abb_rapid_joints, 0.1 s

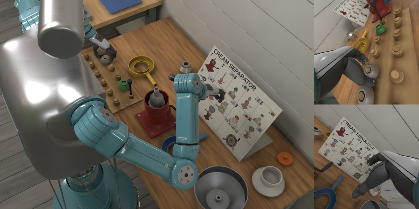R joints 45 36 -32 125 32 -103 45, 480 -207 290, 0 0 -100, 100 0 0, 96, tips 15 -12 123, 21 106 124, 4 106 125. L joints 17 78 -57 83 142 -28 -93, 345 457 37, 1 -2 -100, -69 72 -2, 64, tips 15 -7 124, 21 -86 126, 4 -87 125. Torso joints 341. Base. Camera -68 -804 1333, 30 53 -80, 86 -51 -1
T_ROB_R: MoveAbsJ [44.8,36.4,-32.2,124.6,32.4,-102.8,45.1], vmax, fine, tool0;
T_ROB_R: g_MoveTo 96.0;
T_ROB_R: Set_thumb [15.0,-12.0,123.1];
T_ROB_R: Set_index [21.2,105.6,124.3];
T_ROB_R: Set_middle [4.0,106.3,125.3];
T_ROB_L: MoveAbsJ [17.2,78.5,-56.6,83.2,141.9,-28.4,-93.3], vmax, fine, tool0;
T_ROB_L: g_MoveTo 64.3;
T_ROB_L: Set_thumb [14.9,-7.2,124.3];
T_ROB_L: Set_index [21.2,-86.4,125.6];
T_ROB_L: Set_middle [4.0,-86.6,125.3];
Set_torso [341.3];
Set_base [0.0,0.0,0.0];

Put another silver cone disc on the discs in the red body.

T_ROB_L: MoveAbsJ [19.8,76.4,-60.3,80.3,143.9,-27.8,-96.3], vmax, fine, tool0;
T_ROB_L: g_MoveTo 64.8;
T_ROB_L: Set_thumb [14.9,-7.1,124.3];
T_ROB_L: Set_index [21.2,-86.2,125.6];
T_ROB_L: Set_middle [4.0,-86.8,125.4];
